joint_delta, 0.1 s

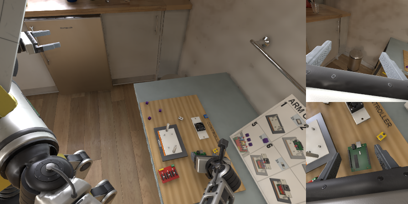R joints 63 80 -78 88 -62 45 -52, 491 -400 53, 47 44 -76, 68 -73 0, 76. L joints -20 22 65 142 -102 64 -19, 339 413 254, 99 -8 -14, -9 -100 -3, 110. Torso joints 344. Base. Camera 112 -441 726, 49 43 -76, 71 -71 5

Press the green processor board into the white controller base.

R503499499502490502508500 B500500500
